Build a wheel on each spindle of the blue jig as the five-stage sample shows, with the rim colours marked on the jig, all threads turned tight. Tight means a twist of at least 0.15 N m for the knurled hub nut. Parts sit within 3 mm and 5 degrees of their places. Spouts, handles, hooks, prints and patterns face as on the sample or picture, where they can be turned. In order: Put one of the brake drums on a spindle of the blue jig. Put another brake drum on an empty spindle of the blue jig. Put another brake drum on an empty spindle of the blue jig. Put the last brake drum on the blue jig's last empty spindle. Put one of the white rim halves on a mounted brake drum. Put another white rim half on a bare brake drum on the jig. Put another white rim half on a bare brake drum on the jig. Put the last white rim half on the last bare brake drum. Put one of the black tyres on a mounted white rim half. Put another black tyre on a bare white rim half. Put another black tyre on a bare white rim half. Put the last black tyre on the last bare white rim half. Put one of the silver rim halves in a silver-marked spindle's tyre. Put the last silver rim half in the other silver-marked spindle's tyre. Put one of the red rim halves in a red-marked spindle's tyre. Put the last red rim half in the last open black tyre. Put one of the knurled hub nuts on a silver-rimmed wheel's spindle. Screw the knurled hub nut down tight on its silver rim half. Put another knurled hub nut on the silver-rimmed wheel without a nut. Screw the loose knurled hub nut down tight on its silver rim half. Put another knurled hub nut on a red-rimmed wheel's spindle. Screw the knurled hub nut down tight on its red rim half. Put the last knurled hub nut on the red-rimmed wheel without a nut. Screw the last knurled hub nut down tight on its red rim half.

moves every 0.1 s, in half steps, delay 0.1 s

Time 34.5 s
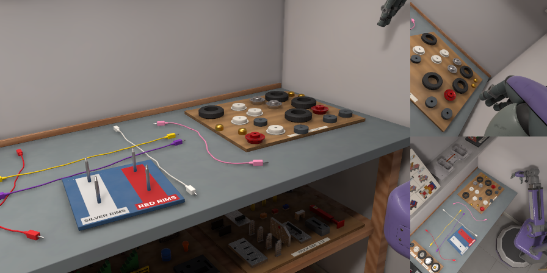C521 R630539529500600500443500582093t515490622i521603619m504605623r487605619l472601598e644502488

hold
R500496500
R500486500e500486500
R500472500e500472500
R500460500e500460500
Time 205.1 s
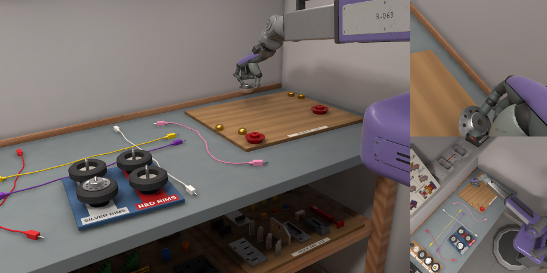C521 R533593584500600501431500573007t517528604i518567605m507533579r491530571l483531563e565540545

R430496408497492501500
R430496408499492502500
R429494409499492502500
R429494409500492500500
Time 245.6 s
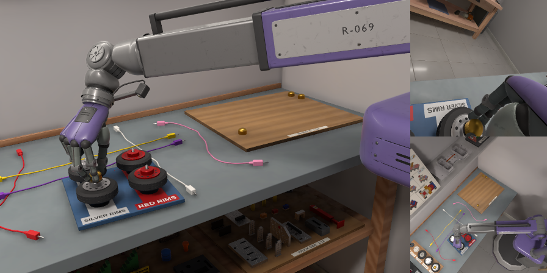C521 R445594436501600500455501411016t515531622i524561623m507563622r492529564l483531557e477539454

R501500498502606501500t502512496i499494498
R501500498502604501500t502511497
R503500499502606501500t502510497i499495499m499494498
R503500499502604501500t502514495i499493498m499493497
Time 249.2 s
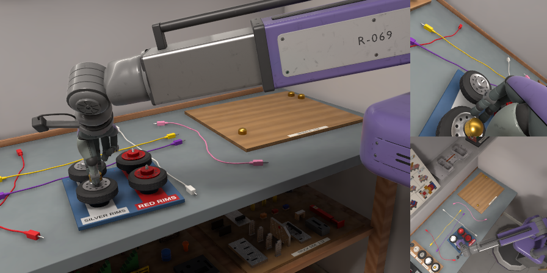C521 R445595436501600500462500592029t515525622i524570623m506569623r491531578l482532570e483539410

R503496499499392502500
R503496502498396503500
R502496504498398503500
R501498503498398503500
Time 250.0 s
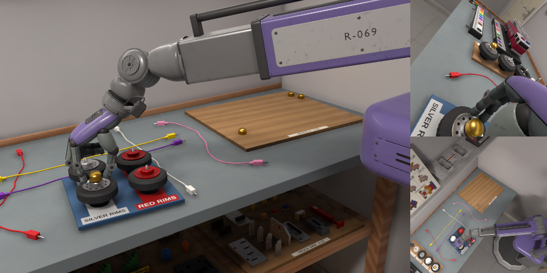C521 R445594436501600501405501469029t515525622i524570623m506569623r491531578l482532570e494539440

R500498500497394501500
R501496503497392501500
R501496503498394499500
R502496501498396499500
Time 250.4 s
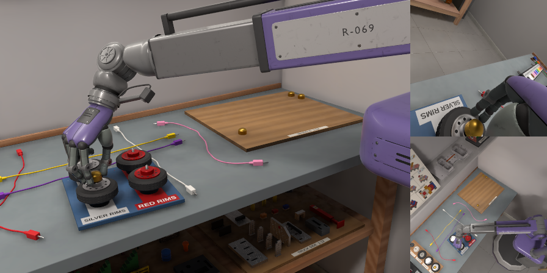C521 R445594436499600501454501411029t515525622i524570623m506569623r491531578l482532570e478540453

R503498499499394497500
R502498501499400497500t500504500i500497500m500498500
R502496501499418497500t500506500i500494500m500496500
R502496501499442497500t500506500m500496500
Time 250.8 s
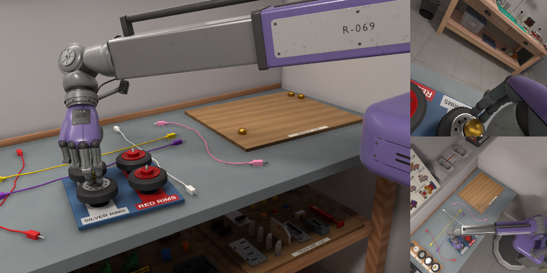C521 R445595436499600501525501403028t515526622i524569623m506569623r491531578l482532570e459540454

R502496501499470497500t500501499i500495499m500496500
R501496498498500499500t500503499i500498500m501500500l500500501
R501498498500530500500t500509497i499496499m500498499r500499498l500500499
R503498499500556500500t501513496i499495499m500497498r500499496l501499496
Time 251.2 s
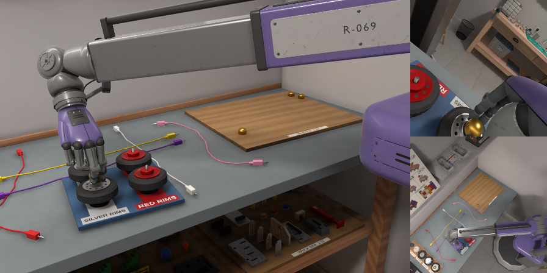C521 R445594436500600500548500412020t515529622i524563623m506565623r491531578l482532570e452540451

R503498499500580500500l502499496
R503496499500598500500t501513496i499494499m500496499r500499496l502500496
R501496498500604500500t502514496i499493499m500495499r500499496l501500496
R501498498499606502500t502516494i499492498m499494498r500499496l501499496
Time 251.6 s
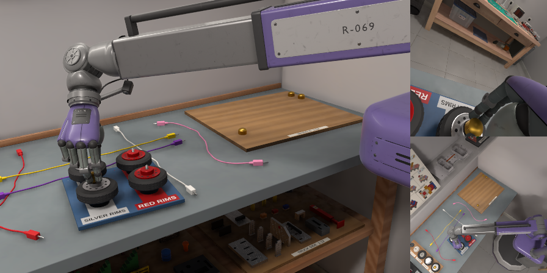C521 R445594436501600500497500400018t515531622i524563623m507564622r492530574l483532565e465540455

R501498498501608503500t502518494i499491498m499493498r500499496l501499496
R503498499501606503500t502520493r500499496l501500496
R501498498501606503500m500494498r500499496l500500497
R500498500502604501500t503518494r500499496l500500497
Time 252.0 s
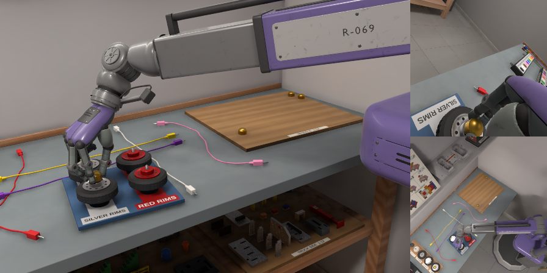C521 R445595436501600500428500430016t514531622i524562623m506563622r492529570l484531560e485540449

R500498500502606501500t503516494i498494498m500496498r500500496
R502498501502606501500t503513495m500497498r500500496
R502498501502604501500t503513496i499495499
R500498500502602501500t503516494i499491498m500494498l500500501
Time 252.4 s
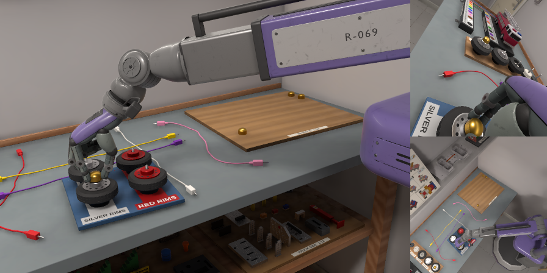C521 R445595436501600499400501498017t514531622i524563623m506564622r492528566l483531557e496539434

R500498500503602499500t503518493i498490497m500493497r500501498
R502498501503604499500t504519493i498489497m500492497
R501498503504606500500
R501498503504606500500l501500500
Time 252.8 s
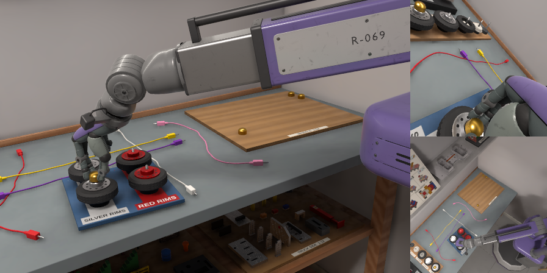C521 R445595436500600498425502566016t514532621i524562623m506564622r492529565l483531557e493539418

R501496503504606498500
R502498501502606497500
R503498502501606498500
R503496502501608498500
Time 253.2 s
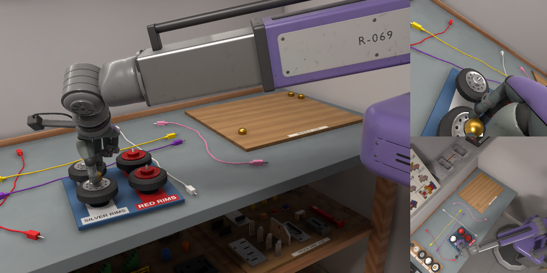C521 R445595436499600499491501600016t515531622i524562623m506563622r492529564l483531556e477540408

R503496502499606497500
R503496502500602496500t502513496i498493499m500495499
R503496502500584496500t500503499i500498500m500499500r500500499
R502496501499560497500t500500499i500501500m500501500r500500501
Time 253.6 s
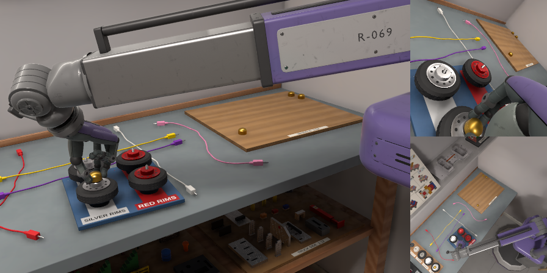C521 R445595436498600500561501579016t515531622i524562623m507563622r492529564l483531556e457540410

R502496501499532497500t500500499r499500500
Rt501500500i500502500m500501500r500500499
R503498499t501500500m500501500r500500499
Rt501497500i500504500m500504500
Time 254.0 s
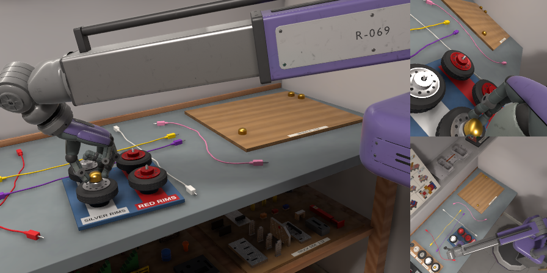C521 R445594436500600501581500559020t515529622i524564623m507565622r492529565l483531556e450540415

Ri500503500m500503500
Rt500498500m500501500
Ri500502499m500501500r499501506l500499504
R502498501500484500500r499501507l499500508
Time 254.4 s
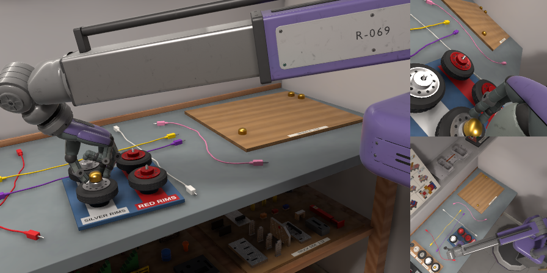C521 R445594436500600500581500559026t515526622i524567623m507568622r492529565l483531556e450540415

R502498501499460502500i499502500m500502501r499501504l499500506
R502498501499432502500r500501503l499502508
R502498501500410500500r500501503
R503498499500398500500r500501503l500501506
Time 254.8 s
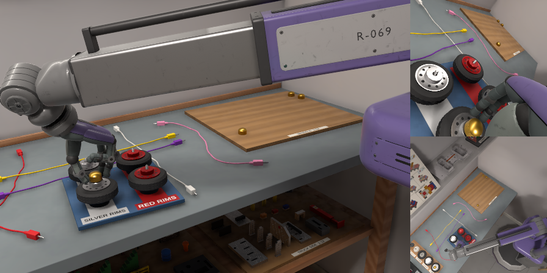C521 R445595436500600500562500578028t515526622i524569623m507569623r492530572l482531564e456540411

R503498499502396501500r500501503
R503498499501394503500r500501502l500501502
R502498501501394503500r500500502l500501502
R502496501501392503500
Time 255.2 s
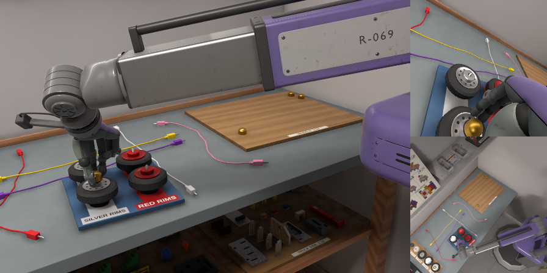C521 R445595436501600500494500600029t515526622i523569623m507570623r492532577l482532569e475540408

R503496499499392502500
R503498499499394502500
R502498501499394502500l501500500
R502498501498394503500
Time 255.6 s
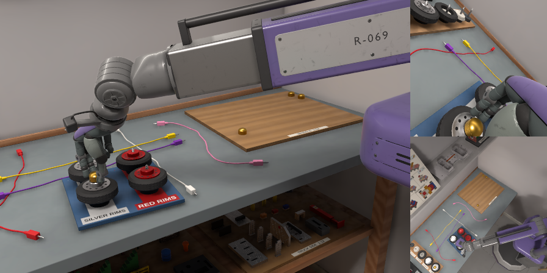C521 R445594436501600500433501574029t515526622i523569623m507570623r492531578l481532570e492539417

R501496503498398503500
R501496503498398503500
R501496503498396503500
R502496501498394503500
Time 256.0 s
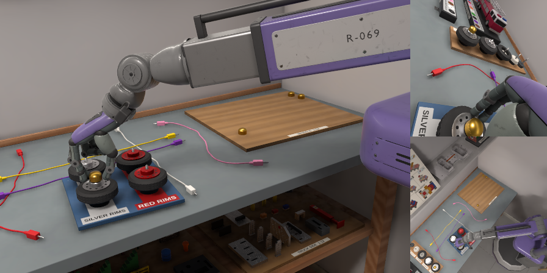C521 R445595436501600501400501500029t515526622i523569623m507570623r492531578l482532570e496539433

R502498501497392501500
R502498501497394501500
R502496501497394501500
R502496501498392499500
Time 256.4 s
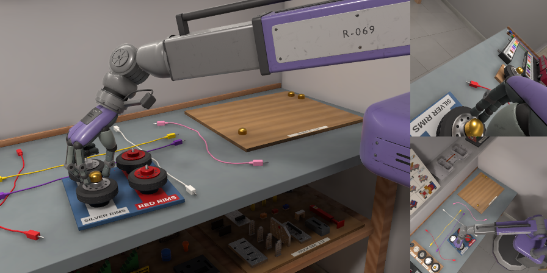C521 R445595436500600501427501431029t515526622i523569623m507570623r492531578l482532570e486540448

R502496501498392499500
R502496501498392499500
R502498501499394497500m500499500
R502498501499406497500t500504500i500496500m500495500
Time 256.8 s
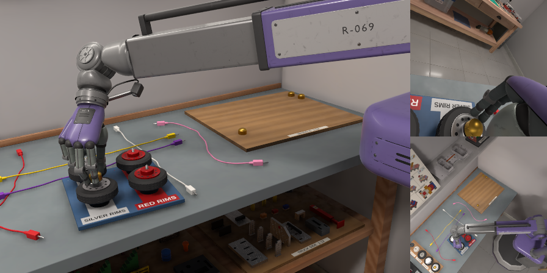C521 R445595436499600501495501400029t515526622i523569623m507570623r492531578l482532570e467540455

R502496501499424497500t500505500i500495500m500494500
R502496501499452497500i500495500m500494500
R502496501499480497500t500501500i500499500m500499500
R501496498500508500500t500506498i500498499m499498498r500500498l501500499
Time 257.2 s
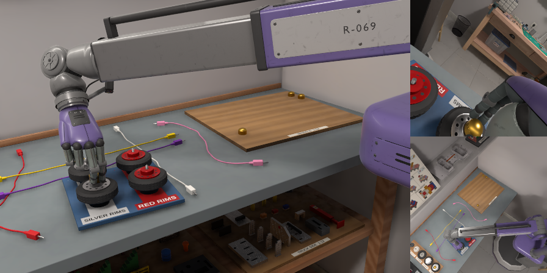C521 R445595436499600500548500412020t516529622i523565623m507564623r492531578l482532570e453540451

R501498498500536500500t500510497i500496499m499495498r500499496l501499496
R503498499500564500500t500508497i500497499m500496498r500499496l502499496
R503498499500588500500t500509497i499497499r500499496l502499496
R503496499500602500500t501511496i499496499m500496498r500499496l502500496
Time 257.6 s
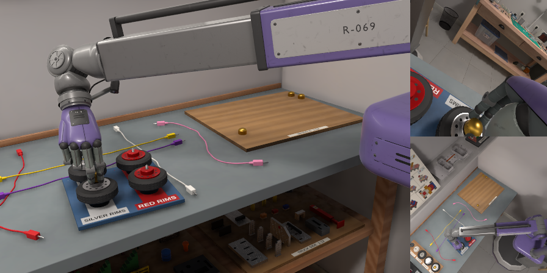C521 R445595436500600500534500406018t516530622i524563623m506563622r492531576l482531568e458540454

R503496499500608500500t501513496i499495499m500495498r500499496l501499496
R503498499499606502500t501514495i499494499m500494498r500499496l501499496
R501498498499606502500t502516494i499493498m499493497r500499496l500499496
R501496498501606503500t502517494i499493498m499493497r500499496
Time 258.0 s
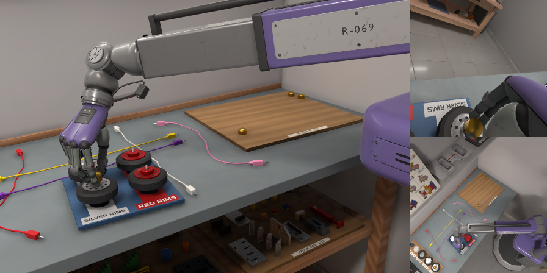C521 R445595436501600500455501411017t515531621i523563622m507563622r492529571l484530562e477540454

R501496498502606501500t502518494i499492498m500492497r500499496l500501498
R503496499502606501500r500500496
R502498501502606501500r500500496l500501499
R501498498501606503500
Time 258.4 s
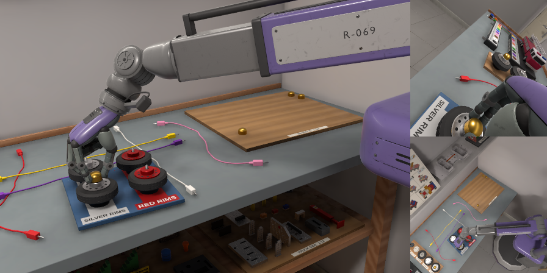C521 R445595436502600500406501466016t516531621i524562622m507562622r492528567l483530558e493539441

R501498498503602502500
R501498498503602502500
R500498500502602501500
R502498501502606501500
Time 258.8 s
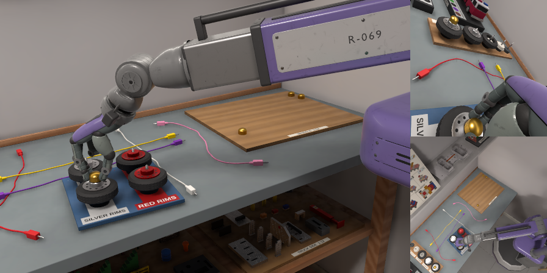C521 R445595436501600499408501539016t516531621i524562622m507563622r492528565l483531557e496539424

R502498501503608499500
R502498501503608499500
R501498503503606499500
R502498501502606497500
